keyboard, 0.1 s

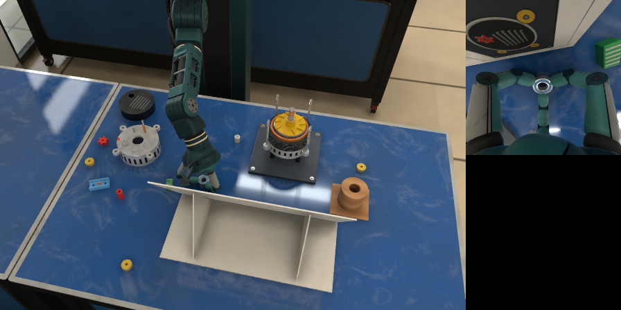R -92 984 697, 0 100 0, -60 0 80, 27, tips 0 -23 135, 18 11 136, -18 10 135. Base. Camera 981, -1 78 63, 100 1 0

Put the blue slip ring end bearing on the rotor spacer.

> d2 r16 x15
